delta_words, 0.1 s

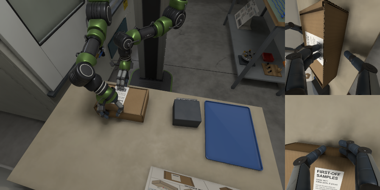R -170 600 317, 1 97 -24, -100 0 -2, 32, tips 0 -25 145, 12 24 146, -12 24 147. L -133 615 495, -15 69 -71, 14 73 67, 61, tips 0 39 146, 12 -39 146, -12 -39 146. Base. Camera 1472, -4 82 58, 100 4 0

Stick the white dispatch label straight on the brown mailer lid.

R down 1 tipaway 0 open 1t500499501i500500500m500500499 L left 1 down 4 near 7 tipaway 1 close 1t500501500i500500500m500501500 B500500500
